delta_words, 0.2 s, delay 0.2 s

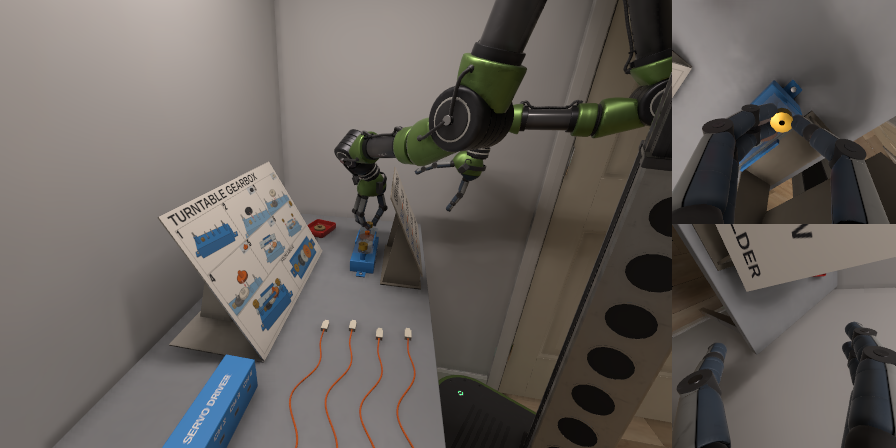R 310 271 921, -63 71 31, -63 -71 32, 126, tips 0 -75 146, 12 74 147, -12 74 147. L 105 359 855, 0 100 0, 87 0 49, 13, tips 0 16 145, 12 -16 146, -12 -15 146. Base. Camera 443, 0 39 92, 100 -1 0

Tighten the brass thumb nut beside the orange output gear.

R right 0t500500500 L near 2 cw 51 close 13t500488495i500511496m500509496 B500500500
